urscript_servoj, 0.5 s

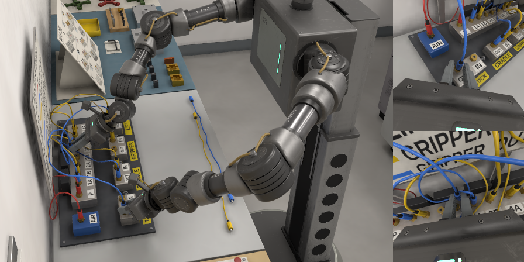R joints 82 1 -116 62 -38 -43 -32, 757 -55 80, 80 -5 -60, -6 -100 0, 12. L joints 82 49 -121 95 -2 -5 -97, 624 244 68, 55 -55 -62, -71 -70 -1, 21. Torso joints 755. Base. Camera 686 1341 1135, -19 -78 -59, -97 23 1
servoj([1.4343, 0.0246, -2.0202, 1.0851, -0.6629, -0.7539, -0.5624]) # right
rq_move(226) # right
servoj([1.4269, 0.8633, -2.1087, 1.6632, -0.0309, -0.0844, -1.7005]) # left
rq_move(205) # left
set_torso([0.755])
set_base([0.000, 0.000, 0.0000])

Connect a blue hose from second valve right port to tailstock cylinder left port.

servoj([1.4677, 0.0608, -2.0425, 1.1621, -0.6230, -0.7371, -0.5933]) # right
rq_move(255) # right
set_base([0.000, 0.000, 0.0001])
